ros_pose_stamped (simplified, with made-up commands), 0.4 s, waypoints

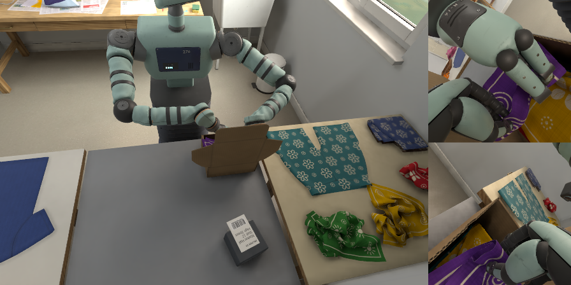R 403 172 884, 13 0 -99, -3 100 0, 0, tips 13 34 103, 18 46 104, 3 48 104. L 471 176 883, 14 0 -99, -3 100 0, 0, tips 13 -34 103, 17 -47 105, 3 -46 104. Base. Camera 1000 -4 1704, -58 13 -80, 14 99 6
right_pose: {position: {x: 0.4029, y: 0.1718, z: 0.8841}, orientation: {x: -0.016, y: 0.998, z: 0.001, w: 0.067}}
right_gripper: {position: 0.0005}
right_thumb: {thumb_x: 0.0131, thumb_y: 0.0341, thumb_z: 0.1033}
right_index: {index_x: 0.0176, index_y: 0.0463, index_z: 0.1045}
right_middle: {middle_x: 0.0034, middle_y: 0.0481, middle_z: 0.1044}
left_pose: {position: {x: 0.4713, y: 0.1764, z: 0.8835}, orientation: {x: -0.013, y: 0.997, z: 0.001, w: 0.070}}
left_gripper: {position: 0.0002}
left_thumb: {thumb_x: 0.0129, thumb_y: -0.0336, thumb_z: 0.1033}
left_index: {index_x: 0.0171, index_y: -0.0466, index_z: 0.1049}
left_middle: {middle_x: 0.0032, middle_y: -0.0462, middle_z: 0.1043}
base: {forward: 0.0000, left: 0.0000, turn_left: 0.000}

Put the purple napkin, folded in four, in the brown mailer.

right_pose: {position: {x: 0.4028, y: 0.1748, z: 0.8820}, orientation: {x: -0.016, y: 0.998, z: 0.003, w: 0.068}}
right_gripper: {position: 0.0009}
right_thumb: {thumb_x: 0.0140, thumb_y: 0.0400, thumb_z: 0.1014}
right_index: {index_x: 0.0172, index_y: 0.0414, index_z: 0.1026}
right_middle: {middle_x: 0.0034, middle_y: 0.0464, middle_z: 0.1036}
left_pose: {position: {x: 0.4718, y: 0.1798, z: 0.8818}, orientation: {x: -0.013, y: 0.998, z: 0.000, w: 0.068}}
left_gripper: {position: 0.0000}
left_thumb: {thumb_x: 0.0131, thumb_y: -0.0395, thumb_z: 0.1012}
left_index: {index_x: 0.0168, index_y: -0.0409, index_z: 0.1028}
left_middle: {middle_x: 0.0033, middle_y: -0.0446, middle_z: 0.1036}
base: {forward: 0.0000, left: 0.0001, turn_left: 0.000}
